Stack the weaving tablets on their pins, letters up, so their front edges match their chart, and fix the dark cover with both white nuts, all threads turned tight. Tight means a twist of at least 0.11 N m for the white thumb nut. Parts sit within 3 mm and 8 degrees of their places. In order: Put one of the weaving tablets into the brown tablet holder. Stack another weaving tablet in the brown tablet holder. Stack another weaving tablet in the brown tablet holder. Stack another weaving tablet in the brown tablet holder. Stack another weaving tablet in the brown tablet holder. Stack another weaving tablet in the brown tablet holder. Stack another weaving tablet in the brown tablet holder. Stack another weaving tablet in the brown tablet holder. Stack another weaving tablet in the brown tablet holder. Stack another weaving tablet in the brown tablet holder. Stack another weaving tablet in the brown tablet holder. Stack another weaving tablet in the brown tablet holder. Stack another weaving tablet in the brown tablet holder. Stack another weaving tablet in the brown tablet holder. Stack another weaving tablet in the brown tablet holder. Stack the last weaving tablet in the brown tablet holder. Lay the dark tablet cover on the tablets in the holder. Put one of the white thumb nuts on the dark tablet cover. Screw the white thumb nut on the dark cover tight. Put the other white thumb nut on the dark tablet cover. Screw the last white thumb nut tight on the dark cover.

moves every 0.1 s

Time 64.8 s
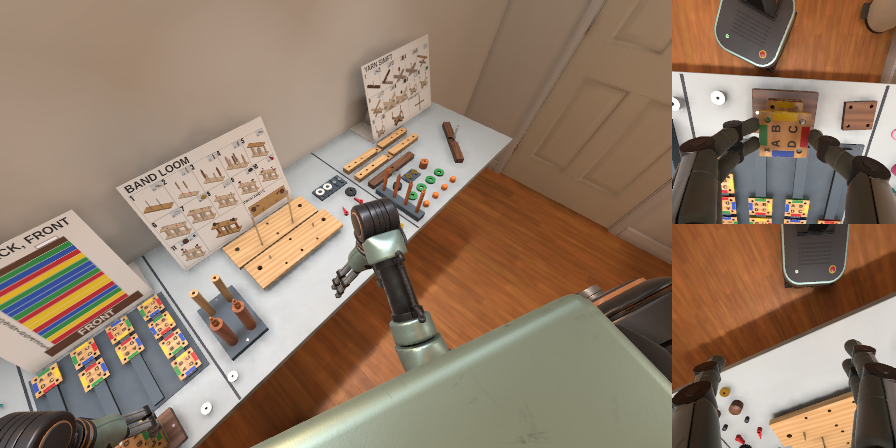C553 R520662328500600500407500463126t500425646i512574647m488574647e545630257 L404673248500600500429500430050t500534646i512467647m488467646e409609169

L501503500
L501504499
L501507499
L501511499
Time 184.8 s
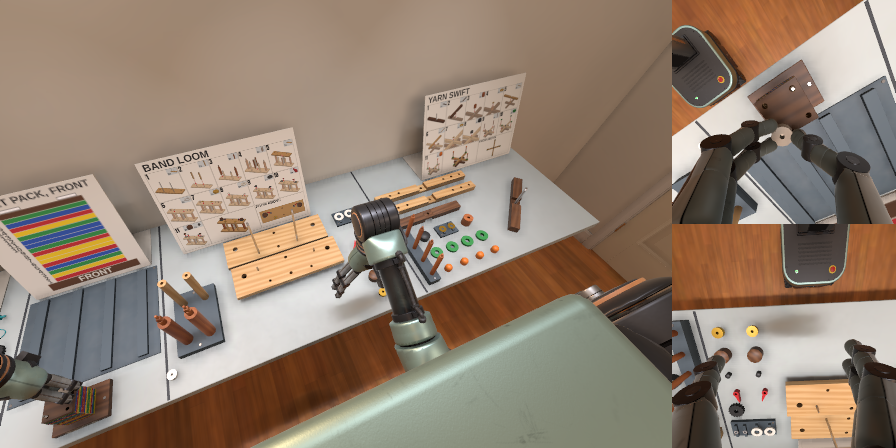C553 R520662328500600500407500463126t500425646i512574647m488574647e546630257 L361671271500600500406500534013t500516645i512485646m488486646e393610198

L502498500500559500500t500498499i500501499m500502499
L502498500500556500500t500501500i500499500m500499500
L502499500500537500500t500502500i500498500m500498500
Lt500503500i500497500m500496500
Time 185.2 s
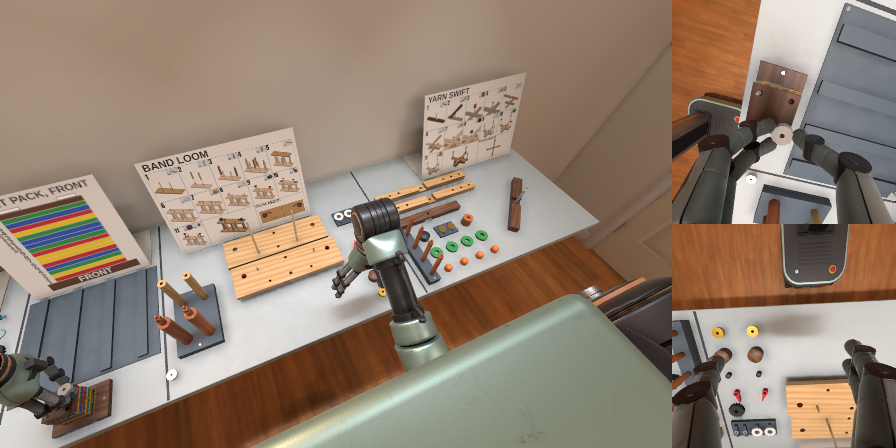C553 R520662328500600500407500463126t500425646i512574647m488574647e545630257 L361671271500600500445500583017t500518645i512482646m488484646e393610198

Lt500503500
hold
L501499499500496500500t500502500m500497500
L501498499500477500500i500499500
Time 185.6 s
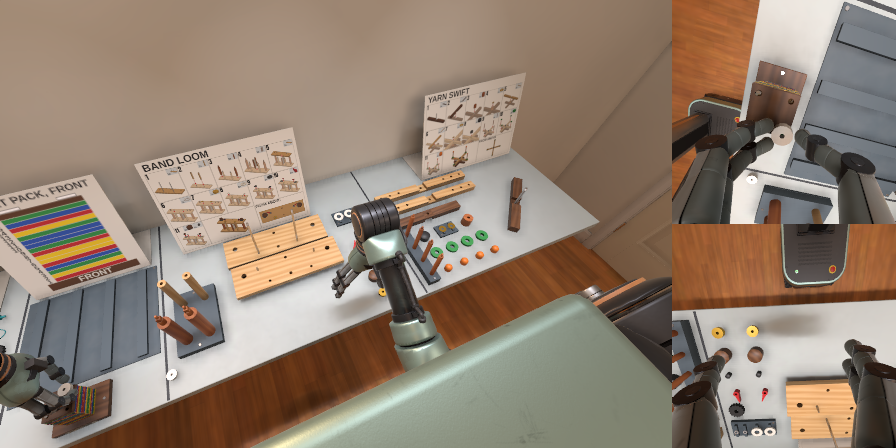C553 R520662328500600500407500463126t500425646i512574647m488574647e545630257 L361671271500600500441500581023t500521645i512481646m488481646e393610198

L501498499500455500500t500501500
L501499499500443501500t500501500
L501499498500441500500m500499500
L501499498500442500500i500499500
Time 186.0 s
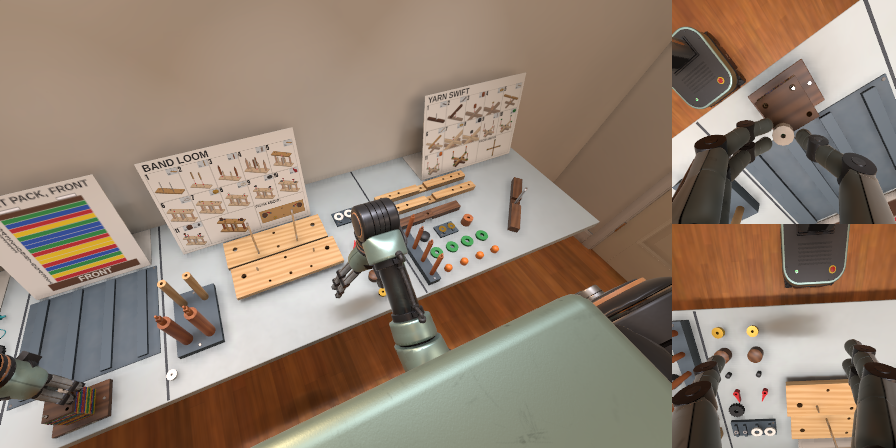C553 R520662328500600500407500463126t500425646i512574647m488574647e545630257 L361670271500600500401500516025t500522645i512480646m488479646e393610198

L501499498500441500500
L502499499500440500500
L501498499500441500500
L501498499500442500500
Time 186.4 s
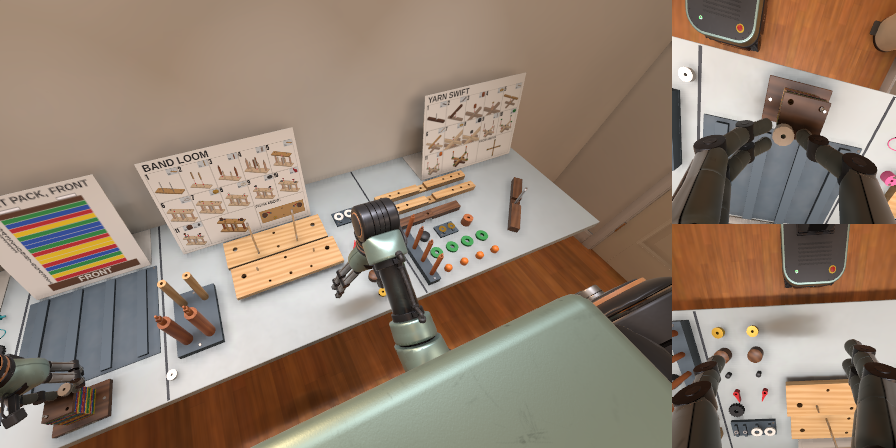C553 R520662328500600500407500463126t500425646i512574647m488574647e545630257 L361670271500600500422500437026t500522645i512479646m488479646e393610198

L502499499500441500500
L502499499500441500500
L502499499500441500500
L502499499500440500500
